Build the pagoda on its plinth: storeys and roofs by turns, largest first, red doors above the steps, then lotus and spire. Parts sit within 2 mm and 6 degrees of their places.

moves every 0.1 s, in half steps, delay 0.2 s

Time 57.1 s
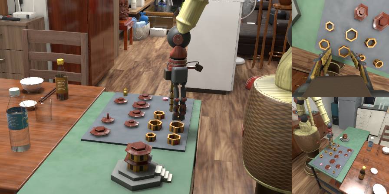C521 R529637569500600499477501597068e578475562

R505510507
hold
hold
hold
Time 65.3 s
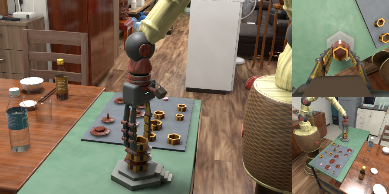C521 R495628496499600500565501576061e565485526

R503476547500500500492
R502484575
R503492597
R504500609500502500500
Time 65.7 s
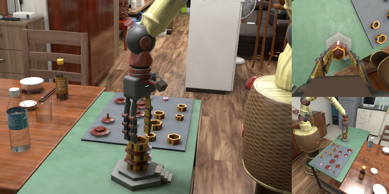C521 R495623500499600500565501576061e567481529

R503504612
R505506611
R504508609
R505508611
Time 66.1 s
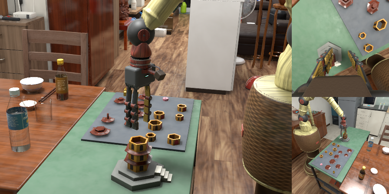C521 R495623522499600499566501575053e568479540

R503510612
R503510612502502499500
R503510612
R503510612
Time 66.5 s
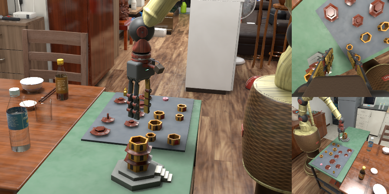C521 R496626546499600499566501575053e567479551

R502510610
R504510609
R505508611
R503510612503502501500
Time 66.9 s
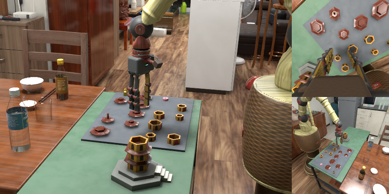C521 R496628569500600499567501575053e566480563

R503510612
R503512612
R502512610
R502514610
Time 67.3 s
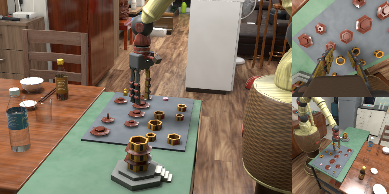C521 R496631593500600499567501574053e565484575

R501516608
R502520600
R503522586502502499500
R503522557
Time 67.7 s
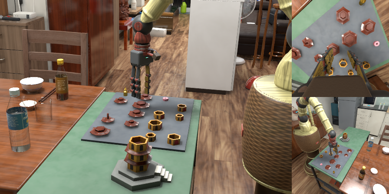C521 R496635617500600499567501574053e563489588

R502518530
R501508508
R500500500
hold
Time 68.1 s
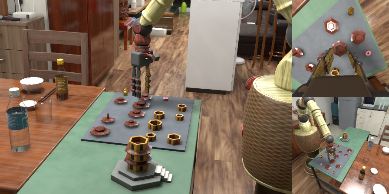C521 R497640630500600499568500574053e561495596

hold
hold
hold
R500496496
hold
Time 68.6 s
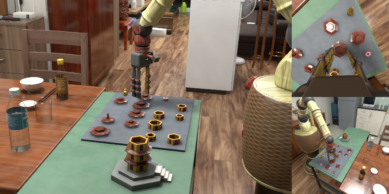C521 R497641630500600500568500574053e561495596

hold
hold
R500506496
R501518493
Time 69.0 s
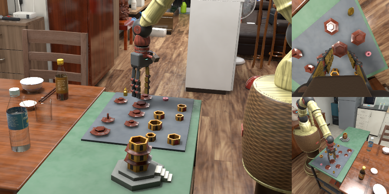C521 R496641630500600500568500574053e561495596

R501530493501500502500
R500534496
R501530497
R502518499
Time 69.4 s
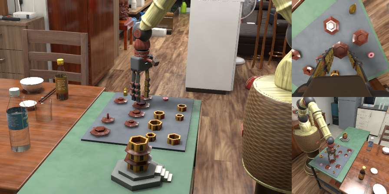C521 R496646629500600500568500574053e560497596

R502506499
R504500498
hold
R502496499500500500476
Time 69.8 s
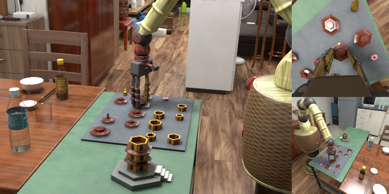C521 R496650629499600500568500574053e558501597

hold
hold
hold
hold
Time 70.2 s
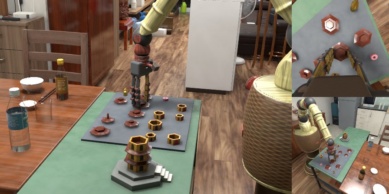C521 R496650629500600500568500574053e558501597

hold
hold
hold
hold
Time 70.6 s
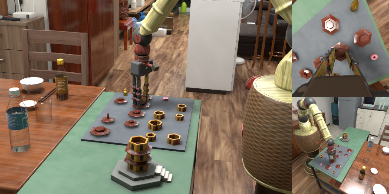C521 R496650629500600500568500574037e558501597

hold
R501498497501500502492
hold
hold
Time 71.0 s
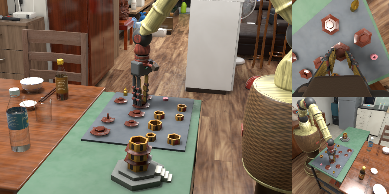C521 R496650629500600500568500574037e558501597

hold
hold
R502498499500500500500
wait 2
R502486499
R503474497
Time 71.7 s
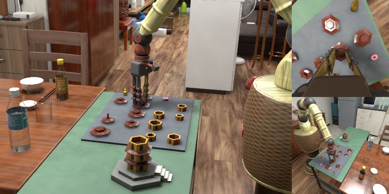C521 R496650629499600500568500574037e558501597

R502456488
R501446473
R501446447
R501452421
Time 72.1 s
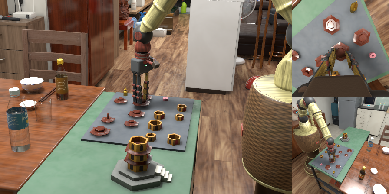C521 R496645628499600501568500574037e560497595

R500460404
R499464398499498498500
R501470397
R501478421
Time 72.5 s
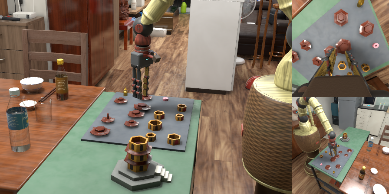C521 R496636616499600501568500574035e563489586

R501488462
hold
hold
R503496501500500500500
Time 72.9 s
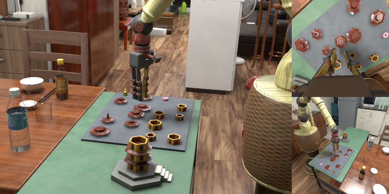C521 R496631597499600502567499574029e565484577

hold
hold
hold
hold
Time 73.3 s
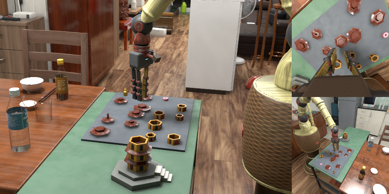C521 R496631598499600501567499574029e565484577

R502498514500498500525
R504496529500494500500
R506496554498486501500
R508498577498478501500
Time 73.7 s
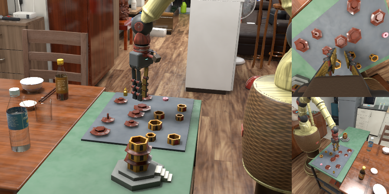C521 R496631598499600501567499575029e564484577

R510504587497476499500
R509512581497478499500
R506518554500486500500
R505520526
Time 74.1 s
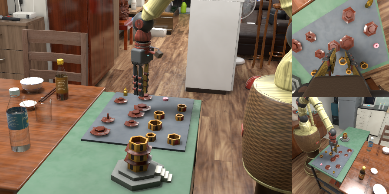C521 R497632613500600500556500583036e565486585

R503510507
hold
hold
R503498497
